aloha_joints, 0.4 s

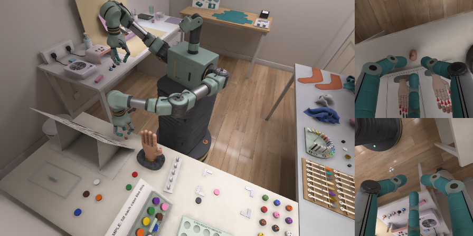R joints 149 45 -114 104 -91 125 -127, 374 -252 322, 0 1 -100, 74 -67 -1, 28, tips 0 -22 147, 19 11 147, -19 11 146. L joints 94 2 -89 59 -125 114 139, 583 -22 66, 0 0 -100, -49 87 0, 28, tips 0 22 147, 19 -11 146, -19 -11 147. Torso joints 215. Base. Camera 891 552 844, -55 -40 -73, -63 77 6
[1.643, 0.028, -1.547, 1.033, -2.186, 1.996, 2.432, 0.20, 0.000, 0.022, 0.147, 0.019, -0.011, 0.146, -0.019, -0.011, 0.147, 2.592, 0.793, -1.987, 1.823, -1.591, 2.181, -2.223, 0.19, 0.000, -0.022, 0.147, 0.019, 0.011, 0.147, -0.019, 0.011, 0.146, 0.215, 0.000, 0.000, 0.000]

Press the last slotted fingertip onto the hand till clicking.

[1.575, 0.031, -1.536, 1.048, -2.225, 1.953, 2.456, 0.20, 0.000, 0.022, 0.147, 0.019, -0.011, 0.147, -0.019, -0.011, 0.147, 2.593, 0.793, -1.988, 1.822, -1.591, 2.181, -2.223, 0.20, 0.000, -0.022, 0.147, 0.019, 0.011, 0.147, -0.019, 0.011, 0.146, 0.215, 0.000, 0.000, 0.000]
